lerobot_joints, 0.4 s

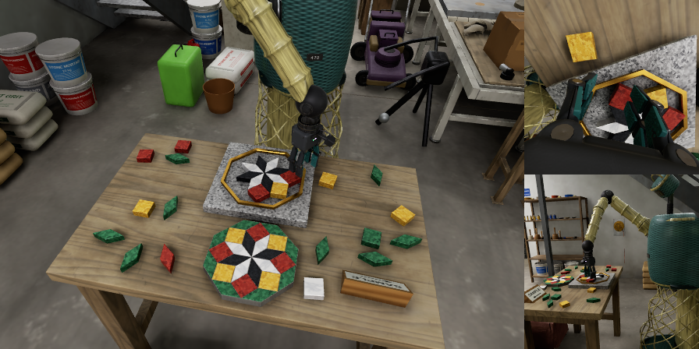R joints 134 16 29 118 124 39 22, 630 -94 97, -1 -1 -100, 63 -78 0, 58. Torso joints 634. Base. Camera 1458 -282 852, -72 5 -69, 6 100 1
{"j1.pos": 134.4, "j2.pos": 16.5, "j3.pos": 29.0, "j4.pos": 118.2, "j5.pos": 123.6, "j6.pos": 39.1, "j7.pos": 21.7, "grip.pos": 52, "t1.pos": 634.3, "forward.pos": 0.0, "left.pos": 0.0, "turn_left.pos": 0.0}

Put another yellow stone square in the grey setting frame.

{"j1.pos": 131.0, "j2.pos": 13.2, "j3.pos": 34.4, "j4.pos": 116.8, "j5.pos": 120.9, "j6.pos": 40.1, "j7.pos": 11.9, "grip.pos": 61, "t1.pos": 634.9, "forward.pos": 0.0, "left.pos": 0.0, "turn_left.pos": 0.0}
